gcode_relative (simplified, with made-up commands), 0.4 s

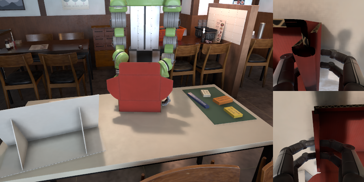R 562 -141 51, 18 -1 -98, 2 100 -1, 5, tips 19 -12 129, 18 9 129, -18 9 129, -18 -12 129. L 561 101 0, 19 -8 -98, 3 100 -8, 5, tips 18 11 129, 18 -11 127, -18 -10 127, -18 11 127. Base. Camera 1633 6 622, -90 -4 -44, -4 100 -1

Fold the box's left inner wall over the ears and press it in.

T1 G91 G1 X0.0 Y0.0 Z0.0 A0.0 B0.0 C0.0 S0.0
T2 G91 G1 X-1.7 Y0.8 Z-11.8 A4.1 B-0.5 C0.0 S0.0
